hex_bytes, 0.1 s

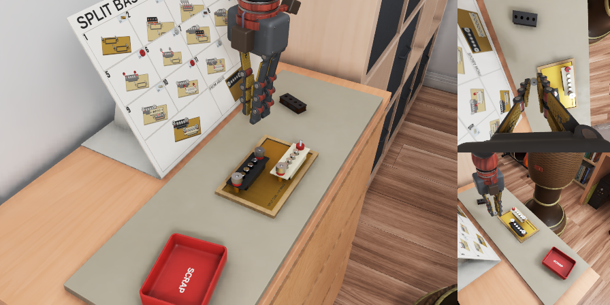R 46 466 698, 0 100 0, 73 0 -68, 15. Camera 1335, 0 63 77, 100 0 0

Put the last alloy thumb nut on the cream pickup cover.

7F98828097FF801575EF3
